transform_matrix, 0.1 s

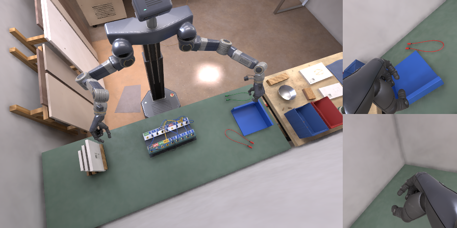R 559 -436 1275, 73 23 -64, 29 -96 -1, 14, tips 15 26 124, 15 67 126, 7 43 74, -10 40 66, -21 39 59. L 527 601 1068, 0 0 -100, -100 2 0, 14, tips 18 -27 106, 17 -68 108, 7 -43 74, -10 -40 66, -22 -39 59. Base. Camera 834 -157 2131, -33 12 -94, 32 95 1
right matrix: 0.617 0.294 0.730 0.559 0.185 -0.956 0.229 -0.436 0.765 -0.007 -0.644 1.275; gripper: 0.014; thumb: 0.015 0.026 0.124; index: 0.015 0.067 0.126; middle: 0.007 0.043 0.074; ring: -0.010 0.040 0.066; little: -0.021 0.039 0.059
left matrix: -0.023 -1.000 -0.003 0.527 -1.000 0.023 -0.001 0.601 0.001 0.003 -1.000 1.068; gripper: 0.014; thumb: 0.018 -0.027 0.106; index: 0.017 -0.068 0.108; middle: 0.007 -0.043 0.074; ring: -0.010 -0.040 0.066; little: -0.022 -0.039 0.059
base: 0.000 0.000 0.000

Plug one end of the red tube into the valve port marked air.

right matrix: 0.616 0.294 0.731 0.557 0.187 -0.956 0.227 -0.432 0.765 -0.003 -0.644 1.277; gripper: 0.015; thumb: 0.015 0.026 0.125; index: 0.015 0.068 0.126; middle: 0.006 0.043 0.074; ring: -0.010 0.041 0.065
left matrix: -0.022 -1.000 -0.002 0.525 -1.000 0.022 -0.004 0.604 0.004 0.002 -1.000 1.067; thumb: 0.018 -0.026 0.106; middle: 0.007 -0.043 0.073; little: -0.021 -0.039 0.059
base: -0.011 0.029 -0.049
